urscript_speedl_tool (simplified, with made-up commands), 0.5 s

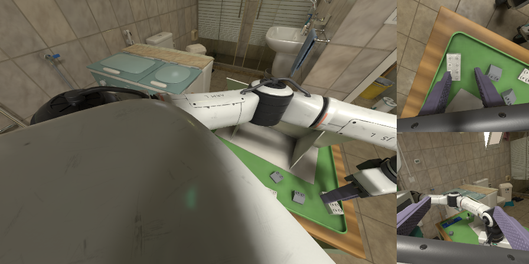R 419 51 -64, -54 7 84, 80 34 49, 128. L 413 432 105, -1 100 0, -99 -1 -13, 48. Base. Head 59 50. Camera 498, 0 77 64, 100 0 0

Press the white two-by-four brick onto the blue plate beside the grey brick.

right: speedl(in_tool([0.000, 0.000, 0.000, 0.00, 0.00, 0.00]), a=5)
right: rq_move(0)
left: speedl(in_tool([0.014, -0.041, 0.014, 0.01, 0.00, 0.29]), a=5)
left: rq_move(160)
set_base([0.000, 0.000, 0.000])
set_head([0.00, 0.00])
